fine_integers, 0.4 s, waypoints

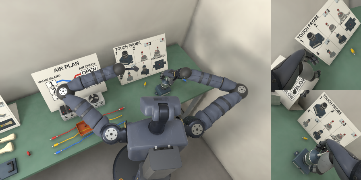R 457 -167 127, 1 -1 -100, 81 58 0, 56, tips 15 11 124, 21 83 125, 4 83 126, -13 83 122, -28 85 110. L 485 150 192, 0 0 -100, -100 2 0, 23, tips 15 -28 124, 23 -65 126, 6 -66 126, -10 -41 66, -21 -39 60. Base. Camera -262 183 1170, 53 -10 -84, -10 -99 5
45664,-16681,12697,14334,27834,-140,5645,1495,1114,12437,2056,8258,12538,376,8261,12561,-1274,8292,12174,-2779,8479,10964,48485,15007,19170,-22041,22384,-54,2288,1456,-2773,12430,2341,-6526,12585,609,-6597,12577,-965,-4051,6581,-2148,-3923,5959,0,0,0

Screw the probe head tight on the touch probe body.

45788,-16603,12618,14098,28043,-59,3686,1547,1922,12391,2057,7790,12538,376,7982,12520,-1274,7681,12175,-2781,7797,10964,48502,15018,19174,-22133,22275,-1,2242,1459,-2729,12429,2338,-6440,12491,611,-6604,12574,-966,-4057,6492,-2131,-3933,5959,-2,2,-11
